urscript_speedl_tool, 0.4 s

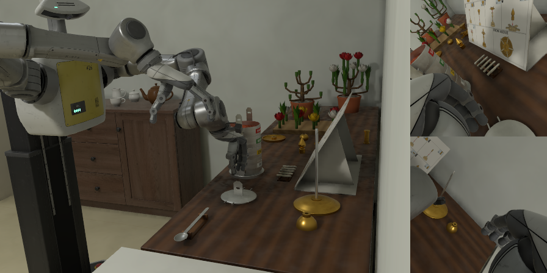R -70 210 999, 0 100 0, 99 0 -14, 104, tips 7 -22 127, 25 124 128, 7 124 128, -11 124 124. L 74 429 1227, 0 100 0, -54 0 -84, 26, tips 15 -30 134, 25 -72 135, 7 -72 135, -11 -73 131. Base. Camera 531, -2 25 97, 100 7 0

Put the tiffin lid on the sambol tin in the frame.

speedl(in_tool([0.000, 0.000, 0.000, 0.00, 0.00, 0.00]), a=5) # right
rq_move(0) # right
set_thumb([0.000, 0.000, 0.000]) # right
set_index([0.000, 0.000, 0.000]) # right
set_middle([0.000, 0.000, 0.000]) # right
set_ring([0.000, 0.000, 0.000]) # right
speedl(in_tool([0.000, 0.000, 0.093, 0.00, 0.00, 0.00]), a=5) # left
rq_move(190) # left
set_thumb([0.000, 0.000, 0.000]) # left
set_index([0.000, 0.000, 0.000]) # left
set_middle([0.000, 0.000, 0.000]) # left
set_ring([0.000, 0.000, 0.000]) # left
set_base([0.000, 0.000, 0.000])
